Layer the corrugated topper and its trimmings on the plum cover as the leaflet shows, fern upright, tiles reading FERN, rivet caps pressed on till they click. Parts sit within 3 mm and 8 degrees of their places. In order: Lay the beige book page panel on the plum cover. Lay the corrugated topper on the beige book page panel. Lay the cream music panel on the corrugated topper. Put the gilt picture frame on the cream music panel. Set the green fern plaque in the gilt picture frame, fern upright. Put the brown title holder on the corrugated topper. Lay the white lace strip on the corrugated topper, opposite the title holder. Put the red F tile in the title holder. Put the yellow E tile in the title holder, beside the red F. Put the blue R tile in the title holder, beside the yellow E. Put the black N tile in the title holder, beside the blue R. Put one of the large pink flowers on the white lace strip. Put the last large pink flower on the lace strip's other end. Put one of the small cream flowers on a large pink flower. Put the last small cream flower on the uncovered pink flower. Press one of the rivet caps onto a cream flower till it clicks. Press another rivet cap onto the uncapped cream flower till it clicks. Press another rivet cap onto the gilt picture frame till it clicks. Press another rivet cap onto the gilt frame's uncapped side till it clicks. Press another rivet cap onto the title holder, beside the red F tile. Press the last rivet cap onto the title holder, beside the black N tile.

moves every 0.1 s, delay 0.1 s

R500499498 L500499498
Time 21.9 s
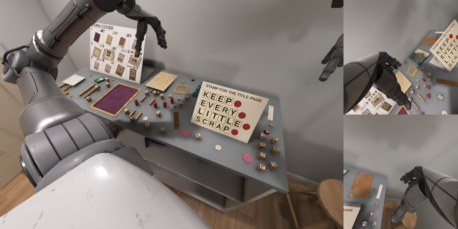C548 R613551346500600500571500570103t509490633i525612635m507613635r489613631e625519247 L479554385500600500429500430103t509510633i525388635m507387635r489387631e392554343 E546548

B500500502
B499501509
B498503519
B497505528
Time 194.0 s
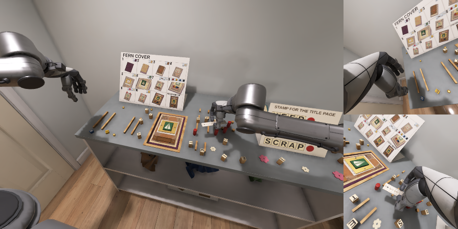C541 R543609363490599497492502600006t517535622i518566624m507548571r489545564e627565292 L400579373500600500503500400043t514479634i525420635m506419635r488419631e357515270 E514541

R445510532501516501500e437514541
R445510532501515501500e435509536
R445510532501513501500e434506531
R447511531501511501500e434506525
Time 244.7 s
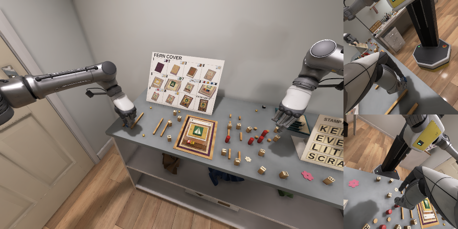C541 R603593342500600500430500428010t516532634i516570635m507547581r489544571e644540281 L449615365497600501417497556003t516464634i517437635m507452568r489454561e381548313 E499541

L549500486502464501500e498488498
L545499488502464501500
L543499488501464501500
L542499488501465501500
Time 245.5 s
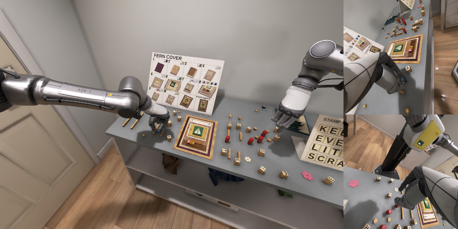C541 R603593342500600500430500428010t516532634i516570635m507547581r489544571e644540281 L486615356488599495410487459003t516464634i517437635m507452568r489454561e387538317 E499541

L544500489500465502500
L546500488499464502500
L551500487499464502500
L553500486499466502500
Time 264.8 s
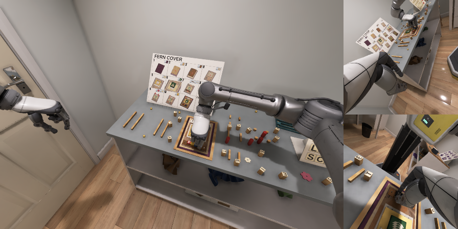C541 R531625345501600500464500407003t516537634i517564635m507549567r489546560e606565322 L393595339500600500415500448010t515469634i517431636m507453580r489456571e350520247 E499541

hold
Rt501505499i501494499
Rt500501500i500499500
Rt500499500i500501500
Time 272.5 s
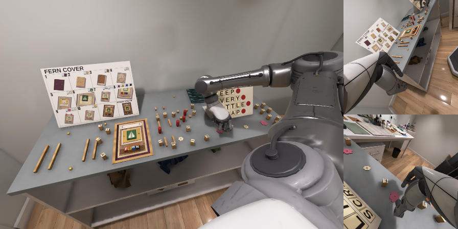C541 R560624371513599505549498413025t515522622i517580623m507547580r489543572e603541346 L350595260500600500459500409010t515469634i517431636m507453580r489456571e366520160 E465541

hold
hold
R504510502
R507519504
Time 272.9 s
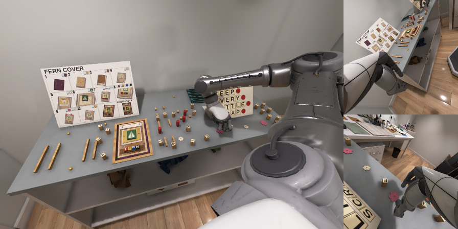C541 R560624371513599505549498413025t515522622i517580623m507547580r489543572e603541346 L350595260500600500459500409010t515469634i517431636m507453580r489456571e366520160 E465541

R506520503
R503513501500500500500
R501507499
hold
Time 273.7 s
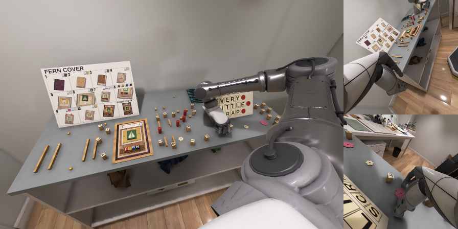C541 R562632372513599505549498413024t515522622i517579623m507547580r489543572e602545347 L350595260500600500459500409010t515469634i517431636m507453580r489456571e366520160 E465541

R501500499t501504500i501495500
Rt501504500i500495500
Ri500495500
Rt500500501i500499500
Rt500503500i500497499m500500499r500500498
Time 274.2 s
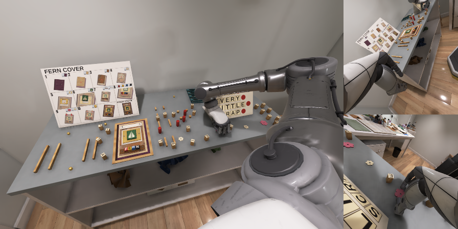C541 R562632372513599505549498413016t516527622i518573624m507547580r489543572e602545347 L350595260500600500459500409010t515469634i517431636m507453580r489456571e366520160 E465541

Rt500504499i501496498m500500496r500500497
Rt500505499i500495498r500500497
Rt500505499i501495499m500500497r500500497
R500498499t500504499i500496499m500500497r500500497
R500496499t500505499i501495499m500500497r500500497
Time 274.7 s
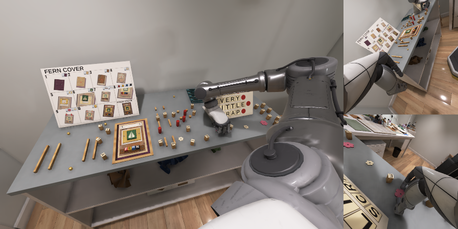C541 R562632372513599505549498413016t516527622i518572623m507547576r489544568e602545347 L350595260500600500459500409010t515469634i517431636m507453580r489456571e366520160 E465541

R501494500t500504499m500500497r500500497
R501491500t500503500i501497499m500501498r500501498
R501489499i500497499
R501488499r500501500
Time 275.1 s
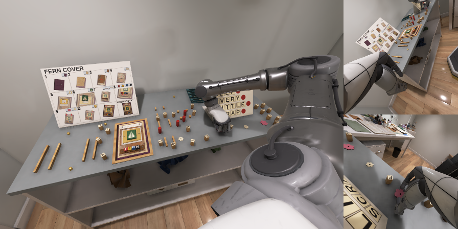C541 R562629372513599505549498413016t516527622i518572624m507548572r489544564e602544346 L350595260500600500459500409010t515469634i517431636m507453580r489456571e366520160 E465541

R500491499t500503499m500500501
hold
hold
hold
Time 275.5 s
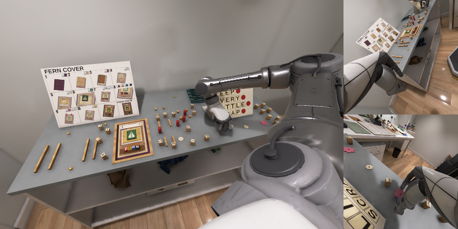C541 R562627372513599505549498413016t516527622i518572624m507548573r489545564e603542346 L350595260500600500459500409010t515469634i517431636m507453580r489456571e366520160 E465541

R499488499
R494476499500501500500
R476473500500505500500
R457479501500509500500
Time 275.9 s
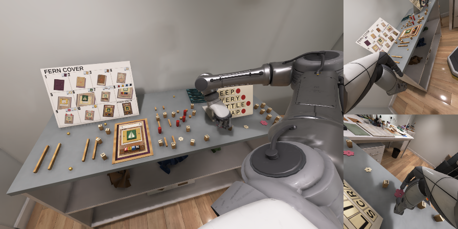C541 R559620372513599505548498412016t516527622i518572624m507548573r489545564e603541345 L350595260500600500459500409010t515469634i517431636m507453580r489456571e366520160 E465541

R444489501500516500500
R438496501500522500500t500504499e464515525
R436500501500527500500t500505499i501496499m500500499e463514523
R435500501500530500500t500506499i501495499r500500499e463513521
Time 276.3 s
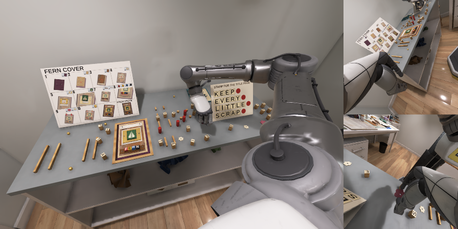C541 R536616373515599502524498403016t516527622i518572624m507548573r489545564e592545353 L350595260500600500459500409010t515469634i517431636m507453580r489456571e366520160 E465541

R436500501501531501500t500506499i501495498m500500498r500501498
R436499501501533501500t500505499i501494498
R437499501501534501500t500505499m500500498
R438500501501534501500t500505499
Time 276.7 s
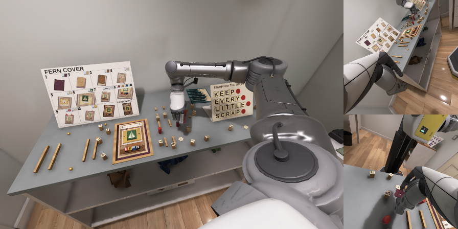C541 R509617373515599496479499402016t516528622i518572624m507548571r489546563e578550360 L350595260500600500459500409010t515469634i517431636m507453580r489456571e366520160 E465541

R437501501501535501500t500505499e476507508
R437500501501535501500t500506498e477505507
R437500501501534501500e478505506
R437499501501533502500e476503506
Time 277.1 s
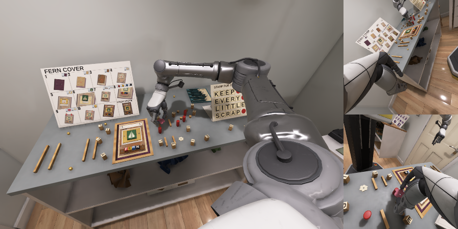C541 R482616373513599489435500424016t516528622i518572624m507548570r489546562e568552364 L350595260500600500459500409010t515469634i517431636m507453580r489456571e366520159 E465541

R437500501501531502500t500505499
R436499501501529501500
R436500501501526501500
R439502501502522502500t500506498r500500499
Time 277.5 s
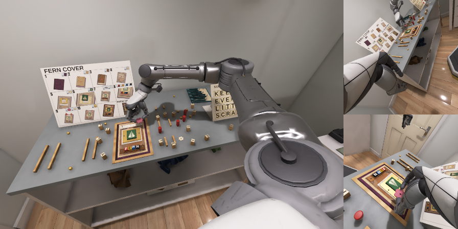C541 R455616373509598485409501458016t516528622i518572624m507548570r489546562e556553366 L350594260500600500459500409010t515469634i517431636m507453580r489456571e366520159 E465541

R450508501502514502500e463504502
R462514500e466508500
R479516501501502501500t500505499
R493516500501501501500
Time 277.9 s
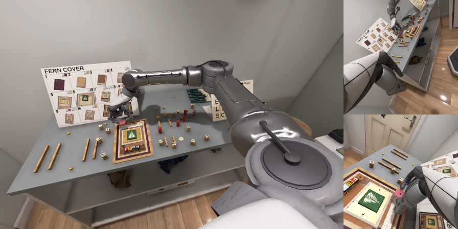C541 R435620373506599484404501473016t516528622i518572624m507548570r489546562e541555367 L350595260500600500459500409010t515469634i517431636m507453580r489456571e367520159 E465541

R500510501t500505499i501495498
R502505500t500504499i500497499m500500501r500500501
Rt500504499m500500502r500499502
Rt500504499m500500503r500499503
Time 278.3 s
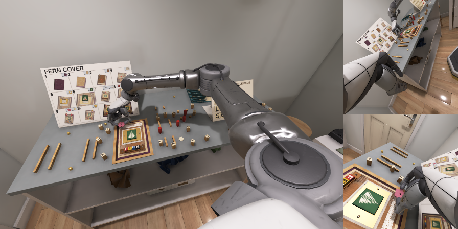C541 R434624373505599485403501474016t516528622i518572624m507548570r489546562e538558367 L350594260500600500459500409010t515469634i517431636m507453580r489456571e367520159 E465541

Rt500503499
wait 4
R502499500
hold
hold
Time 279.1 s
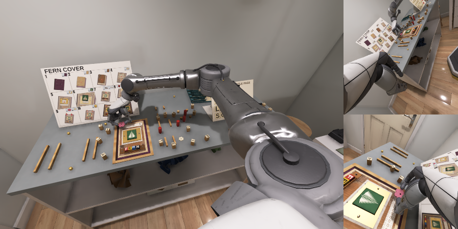C541 R435624374505599485403501474016t516528622i518572624m507548573r489545565e539558367 L350595260500600500459500409010t515469634i517431636m507453580r489456571e367520159 E465541

hold
R502502500499501501500
R502504501498501502500
R502504501
R502503500
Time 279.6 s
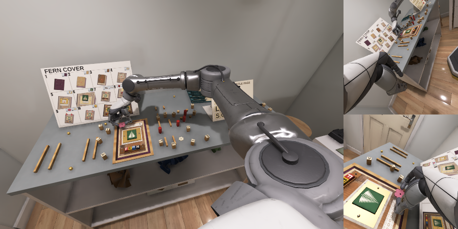C541 R435625374503599483403499475016t516528622i518572624m507548573r489545565e539559367 L350595260500600500459500409010t515469634i517431636m507453580r489456571e367520159 E465541

R501502499
R501502499t500504499m500500501r500500501
R501504499t500504499
R501505500t499504499
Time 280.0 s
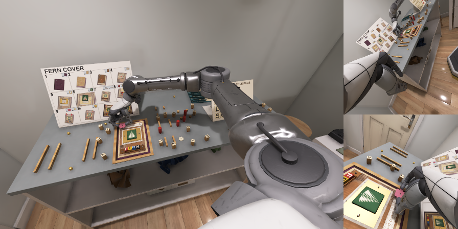C541 R435626374503599483403499475016t516528622i518572624m507548573r489545565e539560367 L350595260500600500459500409010t515469634i517431636m507453580r489456571e367520159 E465541

R502505500t499503499
R502504500t499503499
Rt499503499
R501500499t499503499i501496498
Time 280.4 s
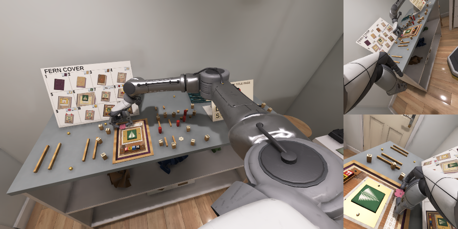C541 R435629374503599483403499475016t516528622i517573624m507548574r489545565e539561367 L350595260500600500459500409010t515469634i517431636m507453580r489456571e367520159 E465541

Rt499503499
Rt499503500
Rt499502500i500497499
Rt500501500i500499500
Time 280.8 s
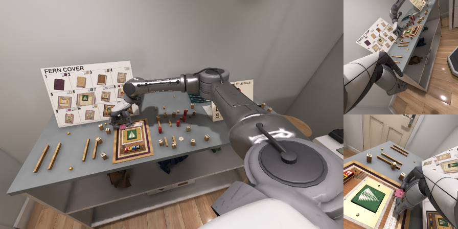C541 R435629374503599483403499475016t516528622i518572624m507548574r489545565e539562366 L350595260500600500459500409010t515469634i517431636m507453580r489456571e367520159 E465541

Rt500500499i500501500
Rt500499499
Rt500498500i500502500
Rt499496500i499504500m500500502r500499502
